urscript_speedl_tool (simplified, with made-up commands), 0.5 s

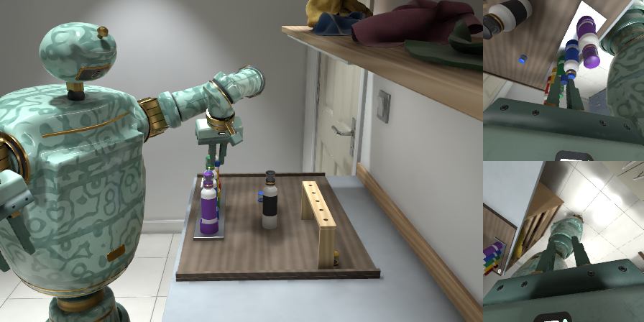R -352 356 603, 17 96 20, -63 26 -73, 32. L -66 370 1099, -10 92 39, -97 1 -26, 13. Base. Camera 570, 0 32 95, 100 0 0

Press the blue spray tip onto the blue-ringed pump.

right: speedl(in_tool([0.000, 0.000, 0.000, 0.00, 0.00, 0.00]), a=5)
right: rq_move(182)
left: speedl(in_tool([-0.037, 0.026, 0.009, -0.10, 0.00, -0.22]), a=5)
left: rq_move(255)
set_base([0.000, 0.000, 0.000])
